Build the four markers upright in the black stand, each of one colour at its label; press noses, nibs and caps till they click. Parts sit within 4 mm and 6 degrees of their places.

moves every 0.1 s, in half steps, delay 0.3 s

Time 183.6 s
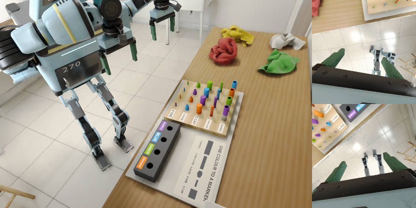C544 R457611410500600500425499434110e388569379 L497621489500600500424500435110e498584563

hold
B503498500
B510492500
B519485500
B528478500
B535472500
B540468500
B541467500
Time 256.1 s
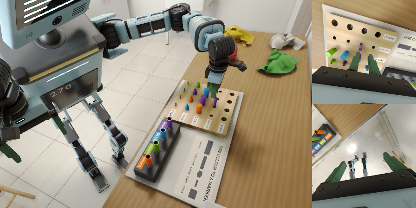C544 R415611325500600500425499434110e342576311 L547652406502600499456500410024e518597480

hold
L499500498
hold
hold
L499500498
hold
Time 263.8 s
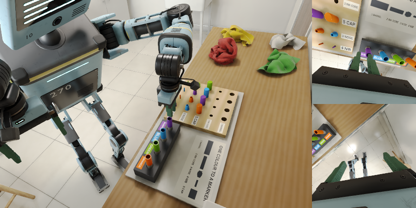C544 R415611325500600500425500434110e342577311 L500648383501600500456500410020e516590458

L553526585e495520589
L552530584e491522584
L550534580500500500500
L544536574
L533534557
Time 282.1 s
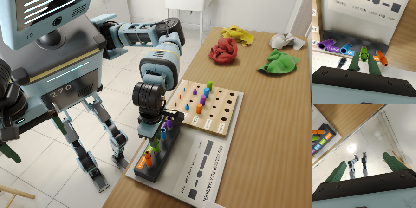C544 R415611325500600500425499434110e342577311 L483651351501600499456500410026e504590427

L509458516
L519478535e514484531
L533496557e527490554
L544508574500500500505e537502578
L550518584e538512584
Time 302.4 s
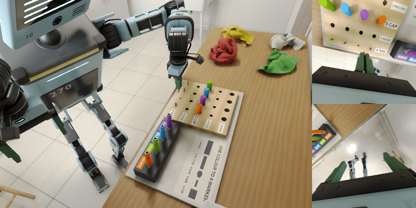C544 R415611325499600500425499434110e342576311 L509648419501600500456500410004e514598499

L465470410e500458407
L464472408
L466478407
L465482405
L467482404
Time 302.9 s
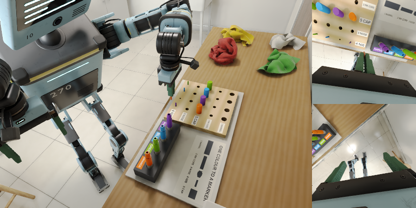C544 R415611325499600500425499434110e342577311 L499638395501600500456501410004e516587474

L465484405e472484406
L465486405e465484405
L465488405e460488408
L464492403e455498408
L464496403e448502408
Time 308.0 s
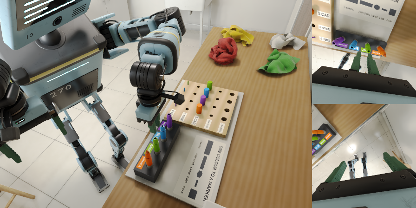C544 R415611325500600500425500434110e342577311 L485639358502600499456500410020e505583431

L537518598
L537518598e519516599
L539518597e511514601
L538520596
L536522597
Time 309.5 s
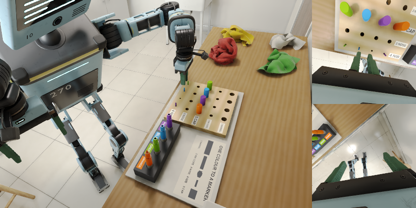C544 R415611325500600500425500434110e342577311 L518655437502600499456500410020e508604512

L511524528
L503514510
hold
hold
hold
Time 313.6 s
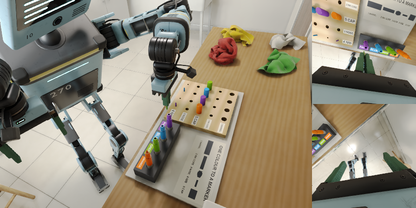C544 R415611325499600500425499434110e342577311 L494634378501600500456501410004e514582456

L468500419e461498423
L479508443e471498450
L490514469499500498500e485506472
L498510488e494504489
L498504496e499502498
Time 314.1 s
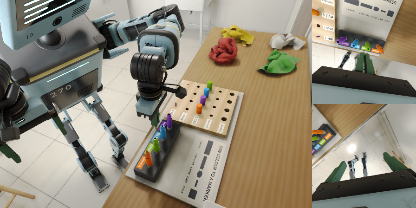C544 R415611325499600500425499434110e342577311 L484632354501600500456501410004e503580431

hold
hold
L501510502
L501520502
L501522502
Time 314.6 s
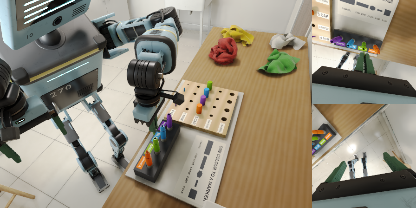C544 R415611325500600500425499434110e342577311 L483633351501600500456500410004e501581427

L500518500
L500520500
L500522500
L500526500
L500528500
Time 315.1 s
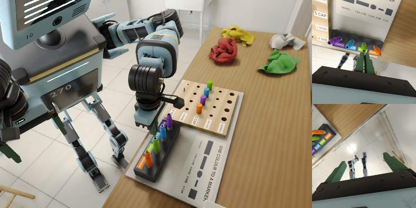C544 R415611325499600500425499434110e342577311 L483638351501600500456500410004e502583427

L500528500
L500524500
L500520500
L500518500e501502502
L501522502
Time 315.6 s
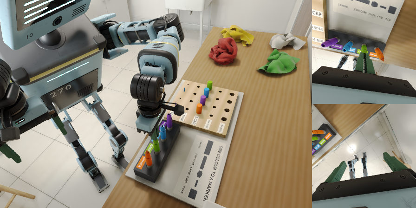C544 R415611325499600500425499434110e342577311 L483645351501600500456500410004e503587427

L503524501
hold
L501526502
hold
hold
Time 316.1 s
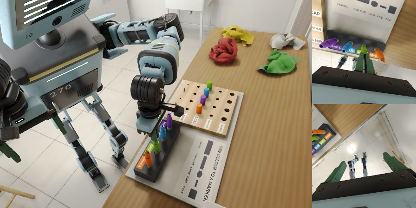C544 R414611325500600500425499434110e342577311 L483646351501600499456499410004e503587427

L501516502
L500508500
L500504500
L500502500502500499510
hold
L501500502500500500500
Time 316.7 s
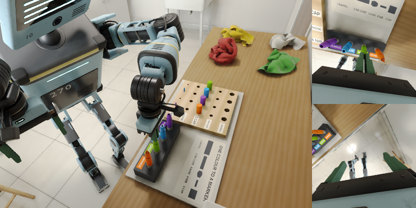C544 R415611325499600500425499434110e342577311 L483646351501600499456500410004e503587427

hold
L500496500
L500488500
L500474500
L501464502
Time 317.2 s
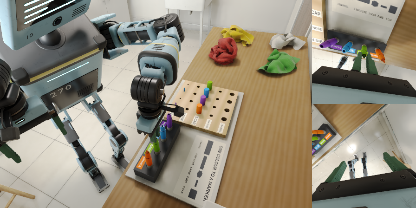C544 R415611325500600500425499434110e342577311 L483646352501600500456500410014e503587427

L502462508
L511474533
L521490557e527490554
L530504577e534492577
L533510591500500500506
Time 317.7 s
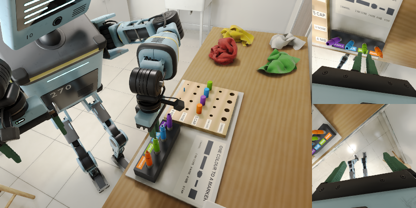C544 R415611325500600500425499434110e342577311 L483639352501600500456500410014e503584428

L533514596
L535518595
L535520595
L535522595e517514600
L535524595
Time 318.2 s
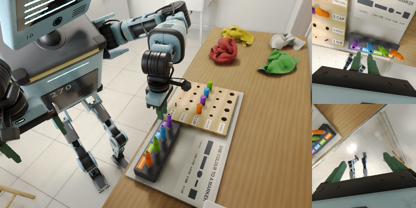C544 R415611325500600500425500434110e342577311 L491640373502600499456500410020e512584449

L536524592
L535528595
L534528593
L533528591
L533530591
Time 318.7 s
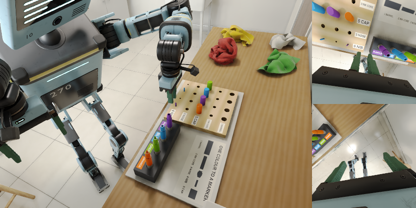C544 R415611325500600500425500434110e342576311 L502645398502600499456500410020e517590476

L534534593
L532536589
L530538581
L526540570
L517534548
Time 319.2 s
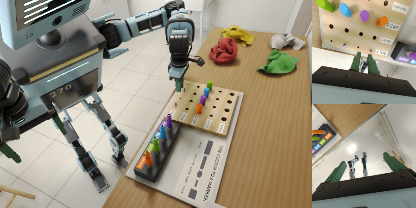C544 R415611325500600500425500434110e342577311 L512653423502600499456500410020e513600502

L509526525
L503514510
hold
hold
L502508499
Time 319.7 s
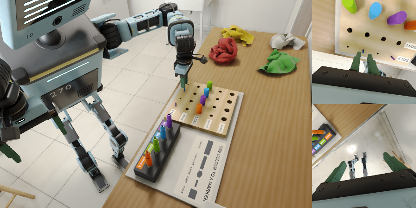C544 R415611325500600500425500434110e342576311 L518663439502600499456500410020e506607517

L502520499
L500524500
L500522500
L500518500
L500512500
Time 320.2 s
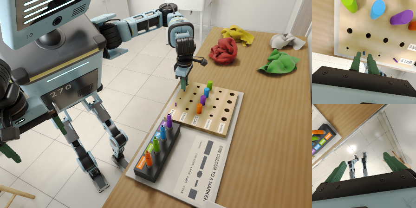C544 R415611325499600500425499434110e342576311 L518667439502600499456500410020e506607517

hold
hold
L500500500500500500480
hold
hold
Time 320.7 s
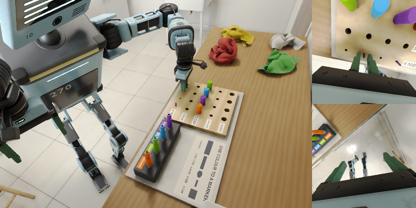C544 R415611325499600500425499434110e342576311 L518669439502600499456500410020e506608516

hold
L500498500
L500486500
L499468498
L498450496
L497438490
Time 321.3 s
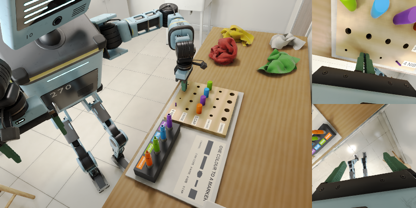C544 R415611325499600500425499434110e342576311 L518669439502600499456500410004e506608516

L490436464
Re500500500 L480440438501500502500e531462443
L472448418e536452424
L469452408e534454416
L466458403e530454407
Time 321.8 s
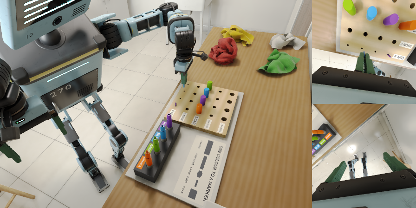C544 R415611325499600500425499434110e342576311 L517656436502600499456500410004e507605514

L466464403e522456402
L466466403e515460401
L465468401e508464400
L464470399e500462398
L465472401
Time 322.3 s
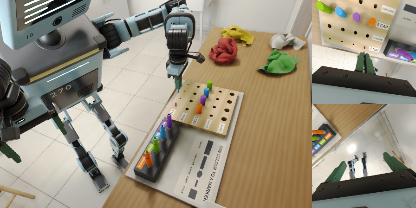C544 R415611325499600500425499434110e342577311 L508643412501600500456501410004e516592489

L465472401
L465476401
L466482403
L468488411e472486413
L478498437
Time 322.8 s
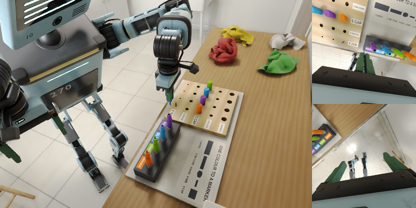C544 R415611325499600500425499434110e342576311 L497635385501600500456501410004e515583461

L489506463
L496506484
hold
hold
L500510500
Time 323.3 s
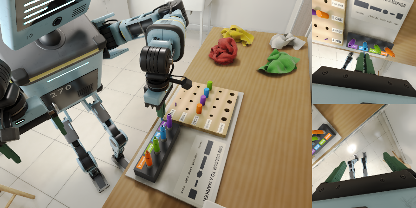C544 R415611325499600500425499434110e342577311 L490633365501600500456501410004e508581441

L500518500
L501522502
L501518502
L501518502
L500520500
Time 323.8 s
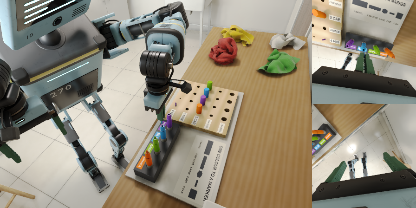C544 R415611325500600500425499434110e342577311 L489636364501600500456500410004e509582440

L500526500
L500530500
L500528500
L500524500e500504496
L502520499
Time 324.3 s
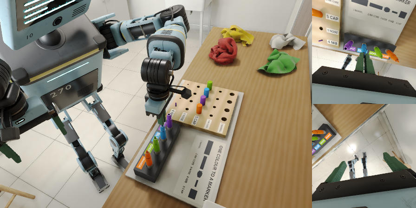C544 R415611325500600500425499434110e342577311 L489642365501600500456500410004e510585440

L500518500
L500522500
L501524502
L501524502
hold
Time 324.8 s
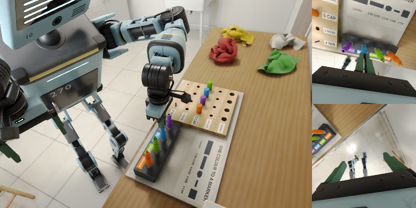C544 R414611325500600500425499434110e342577311 L489646364501600499456500410004e510586440

hold
L500516500
L500508500
L500504500
L500502500502500499510
hold
L501500502500500500500
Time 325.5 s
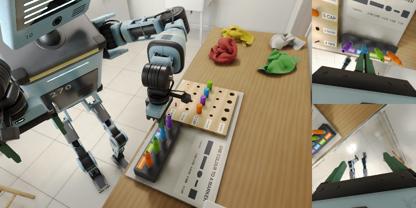C544 R414611325500600500425499434110e342577311 L489646364501600499456500410004e510586440

hold
hold
hold
L500498500
L499486498
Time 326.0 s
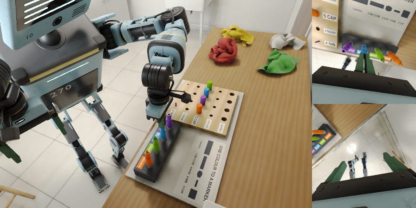C544 R415611325500600500425499434110e342577311 L490646365501600499456500410004e510586440

L500472500
L501458506
L504456516
L512474544e510484544
L521498573e522496575
